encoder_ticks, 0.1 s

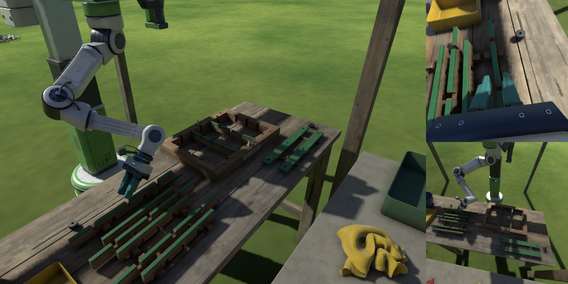R joints 72 72 -124 110 31 -102 -38, 735 -304 83, 0 -71 -71, -100 -1 1, 24. Torso joints 553. Base. Camera 1451 -672 748, -55 65 -53, 77 63 -2
2869,2870,641,3297,2404,884,1610,24,553,0,0,2048

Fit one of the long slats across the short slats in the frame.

2867,2868,641,3292,2403,885,1613,24,553,0,0,2048
